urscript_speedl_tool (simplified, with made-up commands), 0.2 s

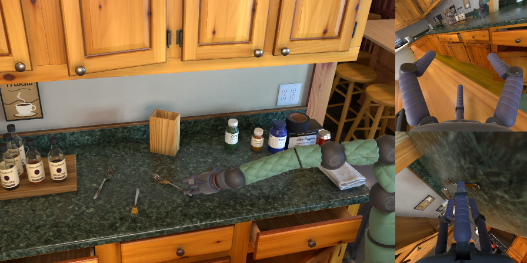R 12 1092 1341, -68 57 46, 47 82 -32, 40. L 718 997 678, -89 7 45, 44 -11 89, 102. Camera 1133, 2 53 85, 100 -4 0

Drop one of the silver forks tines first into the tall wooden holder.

right: speedl(in_tool([0.001, 0.028, 0.046, 0.00, -0.01, -0.01]), a=5)
right: rq_move(155)
left: speedl(in_tool([0.000, 0.000, 0.000, 0.00, 0.00, 0.00]), a=5)
left: rq_move(0)
